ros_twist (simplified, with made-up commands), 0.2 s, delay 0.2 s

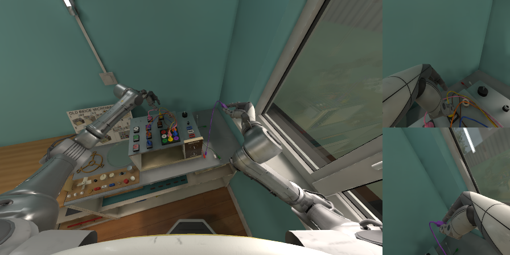R 554 -154 1281, 71 59 -39, 68 -71 16, 1, tips 16 38 135, 17 62 136, 7 48 69, -11 46 61. L 784 216 1107, 2 -47 -88, -100 0 -2, 22, tips 14 -24 134, 16 -77 135, 7 -47 80, -11 -43 71. Base. Head 0 49. Camera 133 0 1636, 66 0 -75, 0 -100 0

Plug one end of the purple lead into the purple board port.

right_twist: {linear: {x: 0.140, y: 0.024, z: 0.119}, angular: {x: 0.00, y: 0.00, z: 0.00}}
right_gripper: {position: 0.000}
right_thumb: {thumb_x: 0.002, thumb_y: 0.019, thumb_z: -0.007}
right_index: {index_x: 0.002, index_y: -0.015, index_z: -0.005}
right_middle: {middle_x: 0.000, middle_y: 0.000, middle_z: 0.000}
right_ring: {ring_x: 0.000, ring_y: 0.000, ring_z: 0.000}
left_twist: {linear: {x: -0.002, y: 0.002, z: 0.000}, angular: {x: 0.00, y: 0.00, z: 0.00}}
left_gripper: {position: 0.022}
left_thumb: {thumb_x: 0.000, thumb_y: 0.000, thumb_z: 0.000}
left_index: {index_x: 0.000, index_y: 0.000, index_z: 0.000}
left_middle: {middle_x: 0.000, middle_y: 0.000, middle_z: 0.000}
left_ring: {ring_x: 0.000, ring_y: 0.000, ring_z: 0.000}
cmd_vel: {linear: {x: 0.000, y: 0.000}, angular: {z: 0.00}}
head: {pan: 0.00, tilt: 0.00}
